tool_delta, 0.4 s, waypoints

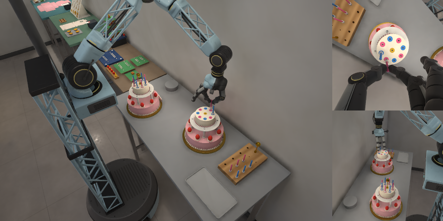R 192 792 886, -7 100 5, -91 -8 42, 2, tips 0 -14 176, 30 95 176, 0 11 177, -30 95 176. Camera 1075, -5 69 72, 100 8 0

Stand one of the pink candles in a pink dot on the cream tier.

R500499509500500500498t500508497i500500500m500488495r500500500
